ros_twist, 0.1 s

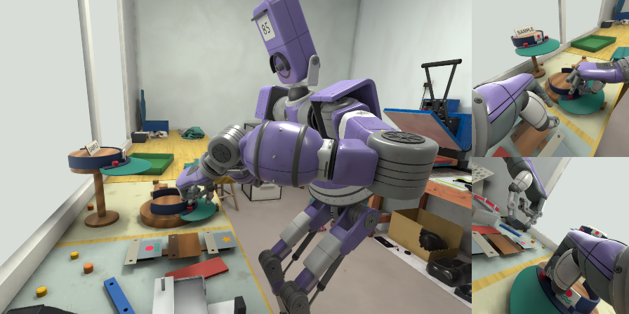R 484 52 64, 48 27 -84, 78 31 54, 0, tips 21 44 80, 17 46 124, 6 43 74, -10 40 66. L 471 163 117, -23 -35 -91, -84 54 0, 12, tips 15 -27 124, 15 -67 126, 6 -43 74, -10 -40 66. Base. Camera 572 756 379, -30 -92 -24, -95 30 4

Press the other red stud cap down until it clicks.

right_twist: {linear: {x: 0.002, y: 0.004, z: 0.010}, angular: {x: 0.00, y: 0.00, z: 0.00}}
right_gripper: {position: 0.000}
right_thumb: {thumb_x: 0.000, thumb_y: 0.000, thumb_z: 0.000}
right_index: {index_x: 0.000, index_y: 0.000, index_z: 0.000}
right_middle: {middle_x: 0.000, middle_y: 0.000, middle_z: 0.000}
right_ring: {ring_x: 0.000, ring_y: 0.000, ring_z: 0.000}
left_twist: {linear: {x: 0.000, y: 0.000, z: 0.000}, angular: {x: 0.00, y: 0.00, z: 0.00}}
left_gripper: {position: 0.013}
left_thumb: {thumb_x: 0.000, thumb_y: 0.000, thumb_z: 0.000}
left_index: {index_x: 0.000, index_y: 0.000, index_z: 0.000}
left_middle: {middle_x: 0.000, middle_y: 0.000, middle_z: 0.000}
left_ring: {ring_x: 0.000, ring_y: 0.000, ring_z: 0.000}
cmd_vel: {linear: {x: 0.000, y: 0.000}, angular: {z: 0.00}}
